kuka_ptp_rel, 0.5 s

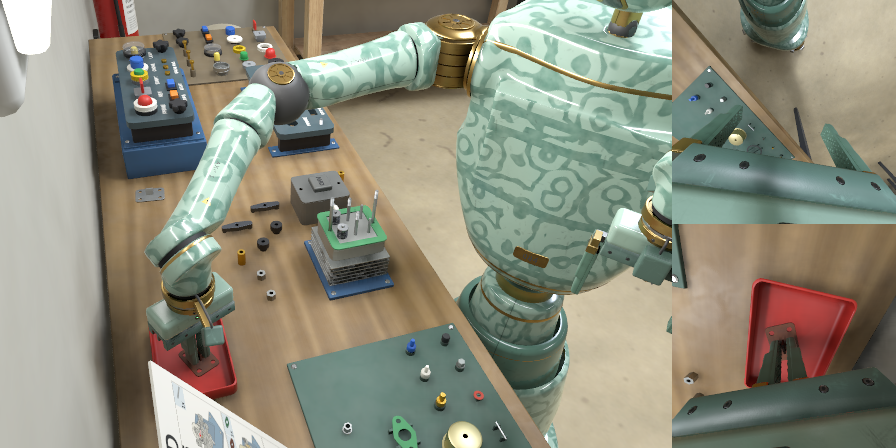R joints 96 38 -111 54 -104 85 -84, 604 -369 22, -1 -1 -100, 96 -27 0, 9. L joints 131 39 -110 132 136 -89 112, 340 138 198, 0 -1 -100, 0 100 -1, 110. Torso joints 319. Base. Camera 987 38 740, -68 -35 -65, -50 86 6

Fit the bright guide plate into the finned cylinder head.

R: PTP_REL {A1 6.19, A2 3.45, A3 -0.10, A4 6.15, A5 -2.13, A6 6.22, A7 21.43}
R: GRIP(9.7)
